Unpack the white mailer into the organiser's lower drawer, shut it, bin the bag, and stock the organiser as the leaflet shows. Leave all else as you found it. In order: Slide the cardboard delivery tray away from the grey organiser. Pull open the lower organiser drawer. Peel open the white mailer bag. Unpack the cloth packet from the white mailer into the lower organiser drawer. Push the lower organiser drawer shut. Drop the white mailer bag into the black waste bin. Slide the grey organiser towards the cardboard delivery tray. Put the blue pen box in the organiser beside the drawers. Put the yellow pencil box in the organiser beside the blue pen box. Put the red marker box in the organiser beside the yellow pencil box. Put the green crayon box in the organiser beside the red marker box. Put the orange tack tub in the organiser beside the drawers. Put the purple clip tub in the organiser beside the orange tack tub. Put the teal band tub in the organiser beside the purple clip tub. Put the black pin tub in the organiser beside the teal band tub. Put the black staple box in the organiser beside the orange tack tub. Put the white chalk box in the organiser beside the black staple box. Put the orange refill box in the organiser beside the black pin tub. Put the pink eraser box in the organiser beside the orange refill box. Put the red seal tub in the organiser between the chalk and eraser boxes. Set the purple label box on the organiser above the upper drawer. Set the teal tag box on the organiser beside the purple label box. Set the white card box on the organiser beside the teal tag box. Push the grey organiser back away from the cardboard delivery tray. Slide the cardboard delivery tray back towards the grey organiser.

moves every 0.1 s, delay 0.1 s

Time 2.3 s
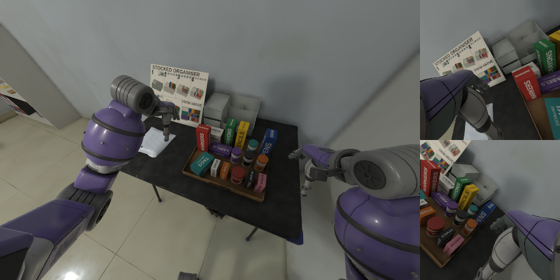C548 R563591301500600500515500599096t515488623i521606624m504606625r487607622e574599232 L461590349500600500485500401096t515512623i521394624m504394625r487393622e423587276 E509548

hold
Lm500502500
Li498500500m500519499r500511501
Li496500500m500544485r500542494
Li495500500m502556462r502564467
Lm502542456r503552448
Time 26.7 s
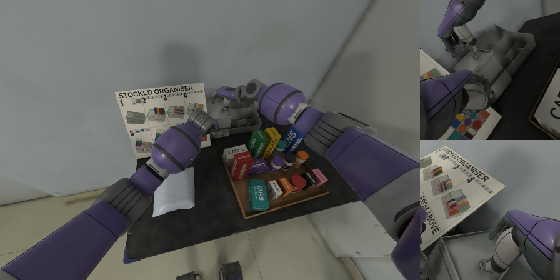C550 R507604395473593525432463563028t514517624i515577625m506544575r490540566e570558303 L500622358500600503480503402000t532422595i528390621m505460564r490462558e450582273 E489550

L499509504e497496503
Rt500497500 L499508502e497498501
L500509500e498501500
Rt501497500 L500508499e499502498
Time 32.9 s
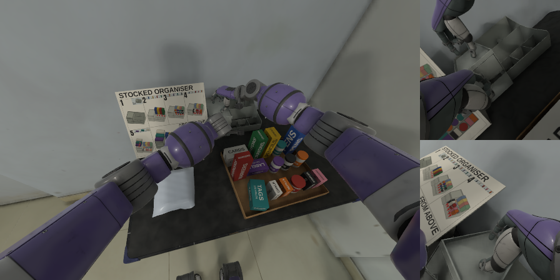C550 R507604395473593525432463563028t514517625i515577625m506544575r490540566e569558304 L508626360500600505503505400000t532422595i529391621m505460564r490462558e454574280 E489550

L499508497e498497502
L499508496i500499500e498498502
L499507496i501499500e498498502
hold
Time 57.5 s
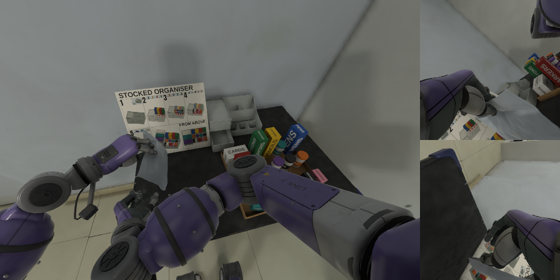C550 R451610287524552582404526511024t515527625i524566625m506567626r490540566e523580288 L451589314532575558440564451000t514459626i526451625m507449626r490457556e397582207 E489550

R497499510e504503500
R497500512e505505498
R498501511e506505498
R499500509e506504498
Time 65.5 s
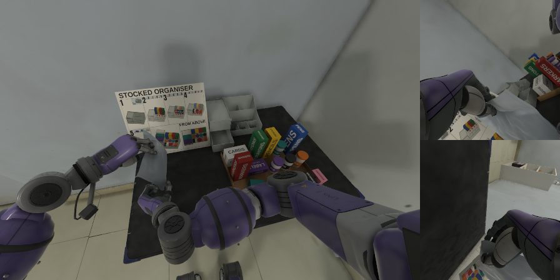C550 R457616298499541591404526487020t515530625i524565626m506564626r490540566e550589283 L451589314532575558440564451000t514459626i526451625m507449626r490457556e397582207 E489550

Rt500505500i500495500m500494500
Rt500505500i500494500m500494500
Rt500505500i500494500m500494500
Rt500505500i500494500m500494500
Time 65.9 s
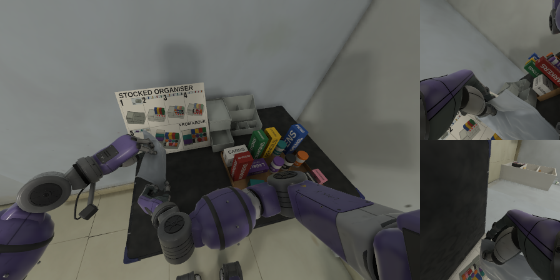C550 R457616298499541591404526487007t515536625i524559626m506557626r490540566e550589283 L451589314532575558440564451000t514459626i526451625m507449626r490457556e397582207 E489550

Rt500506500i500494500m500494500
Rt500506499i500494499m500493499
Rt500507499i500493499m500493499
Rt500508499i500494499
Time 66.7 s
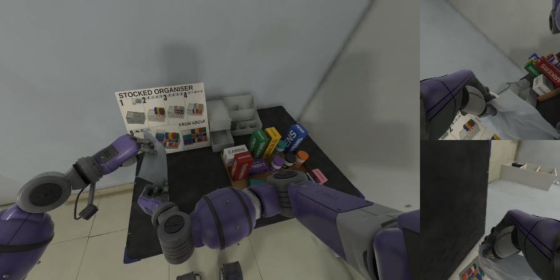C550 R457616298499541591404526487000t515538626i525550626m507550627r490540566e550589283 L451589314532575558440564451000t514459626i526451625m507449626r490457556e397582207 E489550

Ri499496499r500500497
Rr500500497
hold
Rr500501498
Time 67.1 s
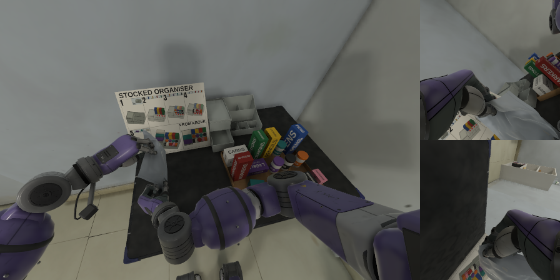C550 R457616298499541591404526487000t515538626i524550626m507551628r490540562e550589283 L451589314532575558440564451000t514459626i526451625m507449626r490457556e397582207 E489550

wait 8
R500501500
R500502500
R500503500
R500504500
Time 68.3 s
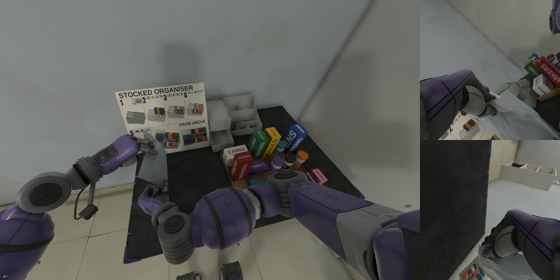C550 R457617298499541591404526487000t515538626i524550626m507551628r490541560e550589282 L451589314532575558440564451000t514459626i526451625m507449626r490457556e397582207 E489550

R501504500
R501504499
R501504499
R500504499
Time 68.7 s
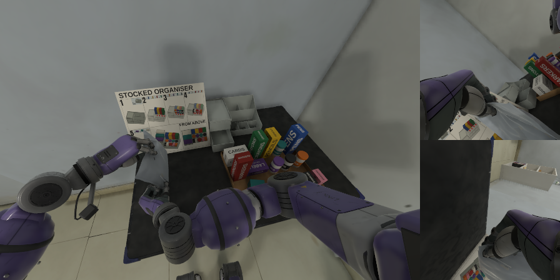C550 R457618298499541591404526488000t515538626i524550626m507550627r490541560e550590282 L451589314532575558440564451000t514459626i526451625m507449626r490457556e397582207 E489550

R500504499
R500503498499500500500
hold
hold
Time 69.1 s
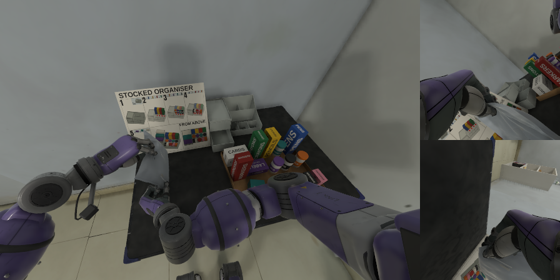C550 R457619298499541591404526488000t514537626i524549625m507550627r490541560e550590282 L451589314532575558440564451000t514459626i526451625m507449626r490457556e397582207 E489550

hold
Rt502511497i499498499
hold
R501503499
R501504499t502511497m499495497r500500501
R500505498
R500505497t503511497
R501505497r500500501
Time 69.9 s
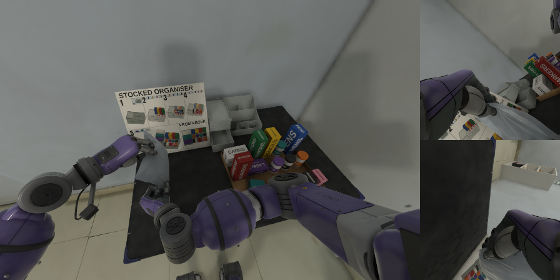C550 R457619298499541591404526488000t511536626i523547624m507550627r490541561e550590281 L451589314532575558440564451000t514459626i526451625m507449626r490457556e397582207 E489550

R501506498
R501506498
R501506498i501502501
R501506497
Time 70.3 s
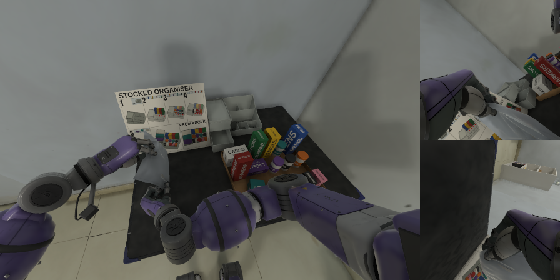C550 R457620298499541591404526488000t510535626i522545624m507550627r490541562e550590281 L451589314532575558440563451000t514459626i526451625m507449626r490457556e397582207 E489550

R501506498
R501505498
hold
hold
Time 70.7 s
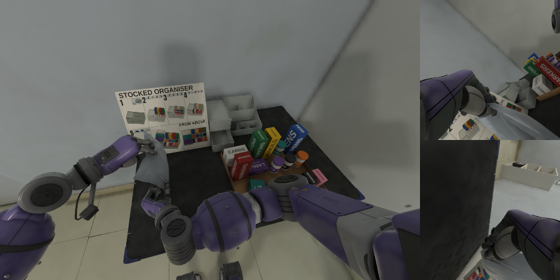C550 R457622298499541591404526488000t510537626i524548625m507551627r490541562e550591281 L451589314532575558440564451000t514459626i526451625m507449626r490457556e397582207 E489550

R500500499t505513497i499499499m499493497r500500501
R500496499t506521494i498495498m498489495r500499500
R500494500t507531488i497490495m498485491r500500498
R500493501t508535485i496488495m498482489
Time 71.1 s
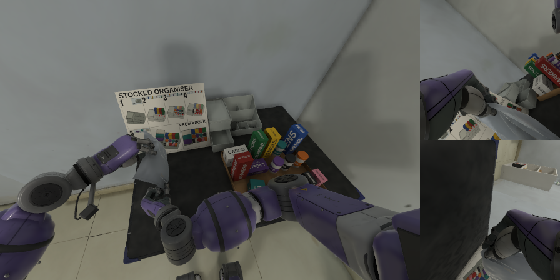C550 R457621297499541591404526487000t511538626i523548625m505551628r490541562e550591281 L451589314532575558440564451000t514459626i526451625m507449626r490457556e397582207 E489550

R501492501r500500497 L500500499500500500500
R500492501r500500498
R500495501t507523490i504495497m499490492r500500501
Rt506502497i505507500m500506496r500499504 L500501500
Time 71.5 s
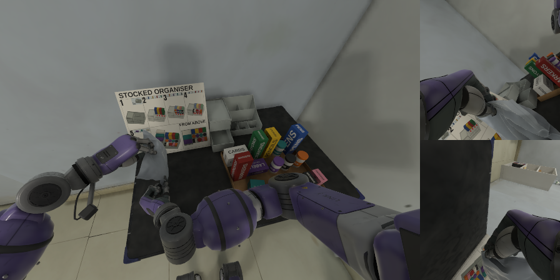C550 R458618298499542591404526487000t510539625i517548625m506552628r490541559e550590282 L451588314532574558440564452000t514459626i526451625m507449626r490457556e397582207 E489550

Rt505488499i503517501m500515499r500499506
Rt504483500i502520501m500516499r500500505
Ri502515500m500514501
Rt500493500i502508500m500506500r500500502
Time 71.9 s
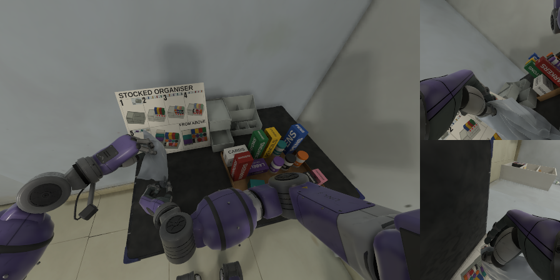C550 R458618298499541591404526487023t515528624i522565626m507566626r490540565e550590282 L451589314532575558440564451000t514459626i526451625m507449626r490457556e397582207 E489550

Rm500502500
hold
hold
R500500499
R501500493e499501500
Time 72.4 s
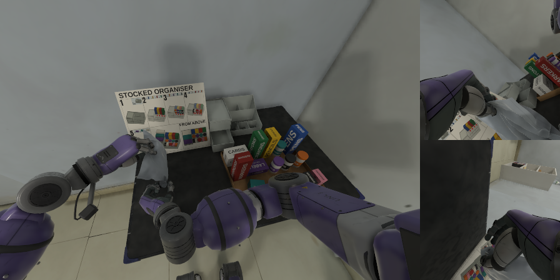C550 R458618298499541591404526487030t515524624i524569626m507570625r490540566e550590282 L451589314532575558440564451000t514459626i526451625m507449626r490457556e397582207 E489550

R503499486e499503497
R504499483e500505494
R504499482e499505492
R503499482e498505492
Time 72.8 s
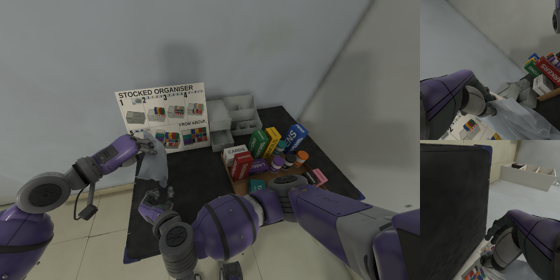C550 R459617291499541591404526487031t515524624i524569626m507570625r490540566e550591280 L451588314532575558440564451000t514459626i526451625m507449626r490457556e397582207 E489550

R501499483e496506492
R499500483e495506492
R498500485
R498499491
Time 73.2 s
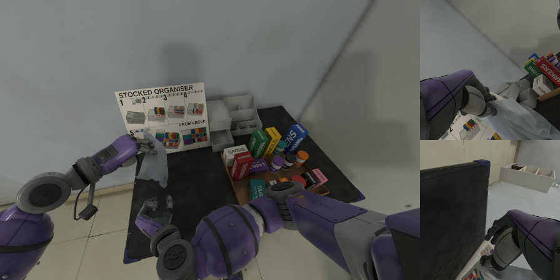C550 R459617284499541591404526487031t515524624i524569626m507570625r490540566e548594276 L451588314532575558440564451000t514459626i526451625m507449626r490457556e397582207 E489550

hold
hold
hold
R492496501499504504500t500502500i500499500m500499500
R483491503498508507500t501508499i499496499m500496499r500500499
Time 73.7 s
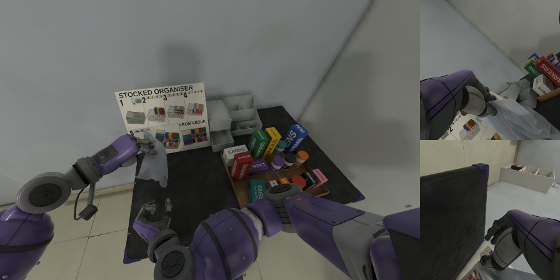C550 R459617283499541591404526487031t515524624i524569626m507570625r490540566e548594276 L451589314532575558440564451000t514459626i526451625m507449626r490457556e397582207 E489550

R476487505498511509500t500502500i500497500m500498500r500500499
R475486508498512510500t500506499i500497499m500497499
R478487513498511510500t501512497i499493499m499494498r500500498
R482490518499509509500t500501500i500499500m500499500r500500501e482497500
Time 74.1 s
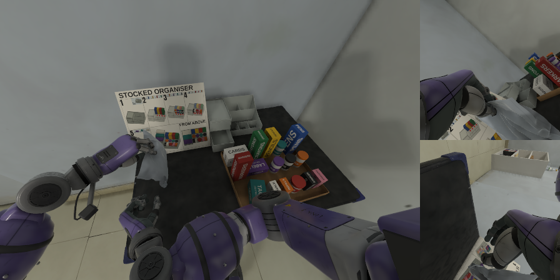C550 R450612285507545589401513501023t515528624i524566625m507567625r490540565e538596271 L451589314532575558440564451000t514459626i526451625m507449626r490457556e397582207 E489550

R487494522500507506500t500496501i500502501m500501501r500500501
R490496524500506505500t499492502
R492497523500504504500
R494497519500503503500
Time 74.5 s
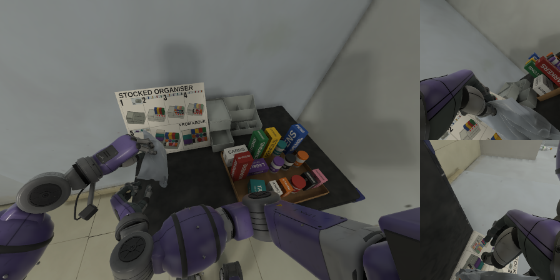C550 R444609295514547587401502514022t515528624i523566625m506566625r490540566e531594272 L451589314532575558440564451000t514459626i526451625m507449626r490457556e397582207 E489550

R497498511500502502500
R499500504
hold
hold
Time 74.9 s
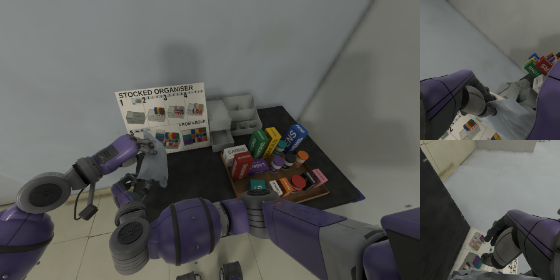C550 R442608300515547587401500517023t515528624i523566626m506566625r490540566e530594272 L451589314532575558440564451000t514459626i526451625m507449626r490457556e397582207 E489550

R503501505498503501500
R506502510496507501500
R508502513494509501500
R508502512494508501500
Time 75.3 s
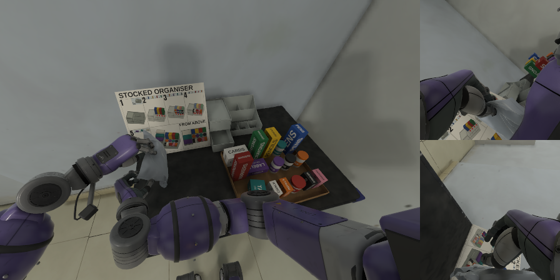C550 R445609303521552583403500525023t515528624i523566626m506566625r490540566e530594272 L451589314532575558440564451000t514459626i526451625m507449626r490457556e397582207 E489550

R507502510496506501500
R507502508497505501500
R507503506497504501500
R506502504498503501500e504499503
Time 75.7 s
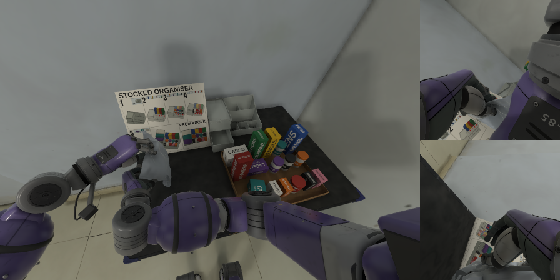C550 R448610306527557578405500532023t515528624i523566626m506566625r490540566e530594272 L451589314532575558440564451000t514459626i526451625m507449626r490457556e397582207 E489550

R504501502
hold
hold
hold
R498500500502499499500t500497500i500503500m500503500
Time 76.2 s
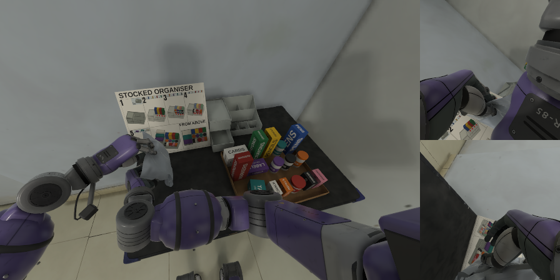C550 R449611307528558577406500534023t515528624i523566626m506566625r490540566e531594272 L451589314532575558440564451000t514459626i526451625m507449626r490457556e397582207 E489550

R496501500504499499500i500502500
R496501500505499498500t500494500i500506500m500506500
R496501499505499498500t500498500i500502500m500502500
R496501499505499498500t500493500i500506500m500506500
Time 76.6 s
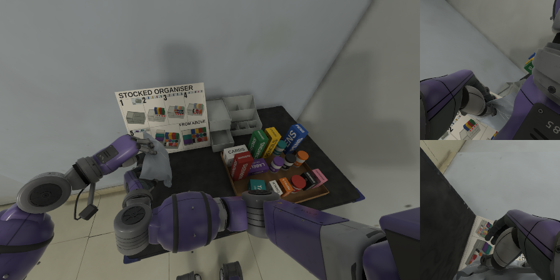C550 R448611307528553580405500533032t515524624i523570626m506571625r490540566e530594272 L451589314532575558440564451000t514459626i526451625m507449626r490457556e397582207 E489550

R496501500505499499500t500498500i500502500m500502500
R496501500506499498500t500493500i500507500m500507500
R496501500505499498500t500498500i500501500m500501500
R496501500505499499500t500493500i500506500m500506500
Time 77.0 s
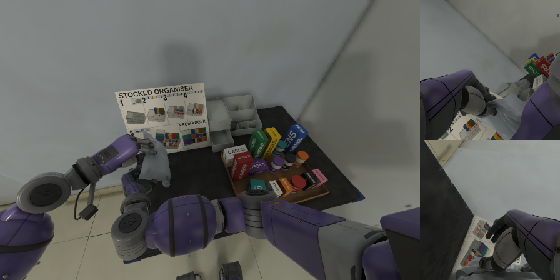C550 R446611307528545585405500531042t515519624i524576626m506576625r490540566e529594272 L451589314532575558440564451000t514459626i526451625m507449626r490457556e397582207 E489550

R497502500504500499500t500498500i500501500m500501500
R497501500504500498500t500493500i500507500m500507500
R497501500503499498500t500493500i500507500m500507500
R498500499502499499500
